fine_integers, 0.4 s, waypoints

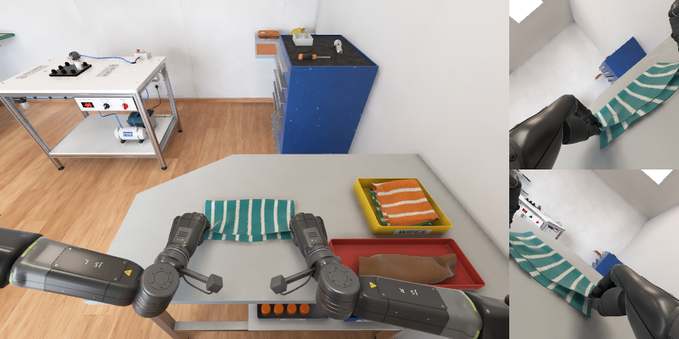R 444 -106 31, 56 7 -82, 81 14 57, 0, tips 12 43 124, 17 51 126, 3 46 125, -13 46 121, -28 49 109. L 445 138 31, 56 -7 -83, -82 13 -56, 0, tips 14 -45 125, 21 -52 126, 4 -49 126, -12 -47 121, -28 -49 110. Base. Head 0 40. Camera 103 0 573, 73 0 -68, 0 -100 0
44409,-10572,3130,17288,20326,6119,0,1239,4273,12444,1718,5129,12561,300,4635,12501,-1287,4645,12119,-2789,4923,10923,44500,13758,3059,-17362,20322,-6106,0,1412,-4538,12490,2131,-5203,12617,428,-4892,12606,-1233,-4677,12146,-2802,-4874,10952,0,0,0,9,6966

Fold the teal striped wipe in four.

44379,-10610,3048,17398,20433,5983,0,1758,6585,11525,1972,3663,12008,465,4173,12276,-1287,4640,12120,-2782,4920,10923,44484,13742,2985,-17501,20350,-6008,57,1787,-6953,11510,1969,-3694,12015,446,-4160,12239,-1226,-4756,12132,-2795,-4871,10952,-78,-2,0,9,6972
